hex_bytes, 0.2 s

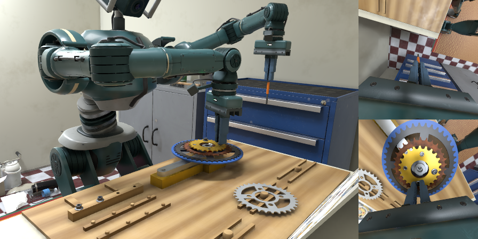R 121 236 787, 0 100 0, -39 0 92, 9. L 312 88 1051, 0 100 0, -76 0 65, 4. Base. Camera 321, 1 23 97, 100 -4 0

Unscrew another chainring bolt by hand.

8008008008028007F5EEC800800800800800800FF4800800800
